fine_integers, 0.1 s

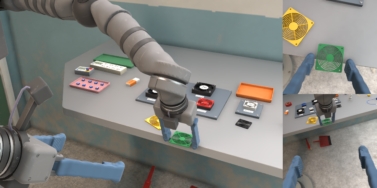R 546 -272 192, 31 75 -58, 93 -37 1, 124. L 673 63 15, 9 41 -91, 98 -22 0, 69. Camera 747 -659 537, -22 86 -47, 97 24 -1
54626,-27234,19226,-19993,-13570,-10389,12400,67346,6254,1480,-22091,-17686,-4830,6871

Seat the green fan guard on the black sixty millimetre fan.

54624,-27233,19227,-19993,-13570,-10389,12400,67353,6250,1482,-22095,-17687,-4834,4971
